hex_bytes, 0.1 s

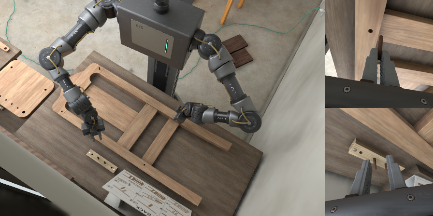R -246 1425 452, 11 94 -32, 95 -1 30, 26. L 189 1442 599, -29 94 19, -55 -1 -83, 7. Base. Camera 1551, 7 91 41, 100 -7 0

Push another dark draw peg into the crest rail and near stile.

7477DE83782380583FC4780E7CC7FD80A7FB836FFF800800800
